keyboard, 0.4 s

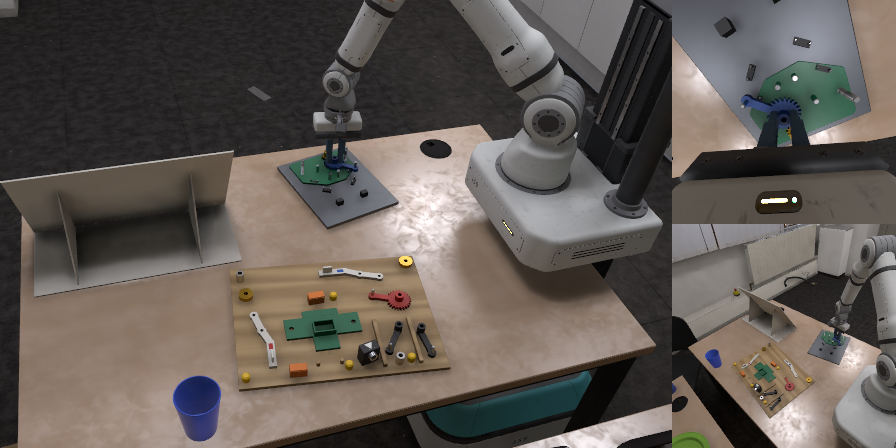R 63 1031 1372, 0 100 0, -99 0 -14, 16. Base. Camera 1076, 4 67 74, 100 -6 0

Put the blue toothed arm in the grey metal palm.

> f5 x16
